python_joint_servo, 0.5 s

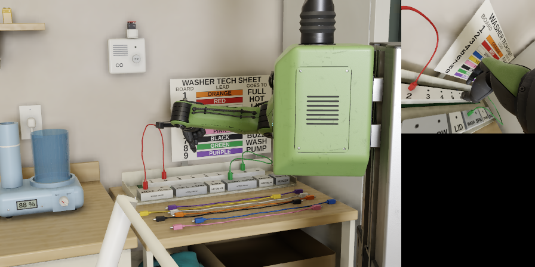R joints 8 64 80 -90 81, 385 -724 163, -11 -42 -90, -5 -90 43, 12, tips 15 28 124, 15 66 126, 6 44 74, -10 40 66. Torso joints 743. Base. Camera 137 1045 542, 13 -97 -19, -99 -13 -1
arm.servo_j([0.144, 1.111, 1.392, -1.575, 1.409])
arm.gripper.move(0.012)
arm.move_thumb(0.015, 0.028, 0.124)
arm.move_index(0.015, 0.066, 0.126)
arm.move_middle(0.006, 0.044, 0.074)
arm.move_ring(-0.010, 0.040, 0.066)
torso.move(0.743)
base.move(0.000, 0.000, 0.000)

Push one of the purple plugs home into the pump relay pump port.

arm.servo_j([0.055, 1.147, 1.440, -1.543, 1.104])
arm.move_thumb(0.016, 0.028, 0.125)
arm.move_index(0.015, 0.066, 0.125)
